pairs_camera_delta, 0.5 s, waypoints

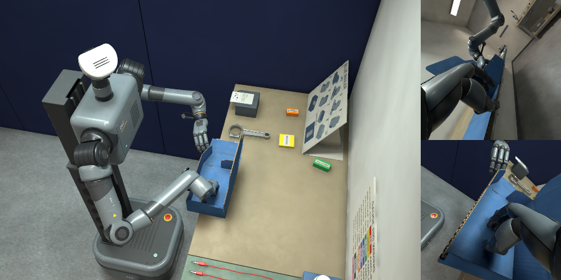R -16 252 1855, 0 70 71, 32 -67 67, 32, tips 17 23 123, 26 71 124, 6 71 125, -15 71 121. L -36 38 2026, 27 93 25, 12 -29 95, 31, tips 17 -23 124, 26 -70 125, 6 -71 124, -15 -70 121. Base. Camera 2406, -2 -64 -77

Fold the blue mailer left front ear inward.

R: position x=-2 y=+7 z=+5 rotation rx=-0.9 ry=-0.6 rz=+0.4 grip=+3 thumb thumb_x=+0 thumb_y=+0 thumb_z=+0 index index_x=+0 index_y=+4 index_z=+1 middle middle_x=+0 middle_y=+0 middle_z=+0 ring ring_x=+0 ring_y=+0 ring_z=+0 | L: position x=+33 y=+29 z=-37 rotation rx=+5.1 ry=-5.9 rz=+15.4 grip=-1 thumb thumb_x=+0 thumb_y=+0 thumb_z=-1 middle middle_x=+0 middle_y=+0 middle_z=+1 ring ring_x=+0 ring_y=-2 ring_z=+0 | base forward=+0 left=+0 turn_left=+0.0
